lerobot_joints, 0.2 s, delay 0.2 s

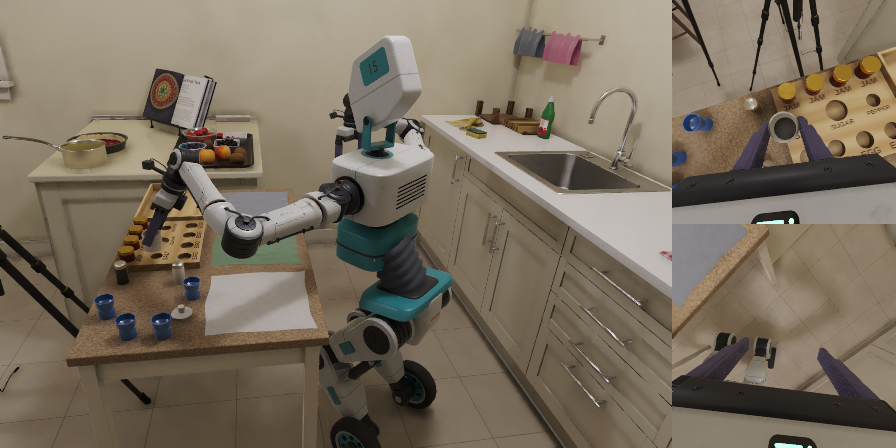R joints 98 56 -66 117 -71 115 -114, 362 -250 140, 0 0 -100, 0 -100 0, 128. L joints 110 91 -89 104 -106 94 49, 430 579 112, 35 29 -89, 64 -77 0, 51. Torso joints 206. Base. Camera -699 1171 744, 56 -71 -44, -77 -63 4
{"right_j1.pos": 98.1, "right_j2.pos": 55.9, "right_j3.pos": -65.6, "right_j4.pos": 116.5, "right_j5.pos": -70.6, "right_j6.pos": 115.2, "right_j7.pos": -114.0, "right_grip.pos": 100, "left_j1.pos": 110.1, "left_j2.pos": 90.9, "left_j3.pos": -88.9, "left_j4.pos": 103.7, "left_j5.pos": -106.3, "left_j6.pos": 93.6, "left_j7.pos": 48.6, "left_grip.pos": 40, "t1.pos": 205.6, "forward.pos": 0.0, "left.pos": 0.0, "turn_left.pos": 0.0}

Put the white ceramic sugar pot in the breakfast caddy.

{"right_j1.pos": 98.4, "right_j2.pos": 55.8, "right_j3.pos": -65.5, "right_j4.pos": 116.2, "right_j5.pos": -70.4, "right_j6.pos": 115.5, "right_j7.pos": -114.0, "right_grip.pos": 100, "left_j1.pos": 113.5, "left_j2.pos": 78.2, "left_j3.pos": -96.5, "left_j4.pos": 98.2, "left_j5.pos": -105.3, "left_j6.pos": 90.2, "left_j7.pos": 54.0, "left_grip.pos": 37, "t1.pos": 203.2, "forward.pos": -0.1, "left.pos": 0.0, "turn_left.pos": 0.0}
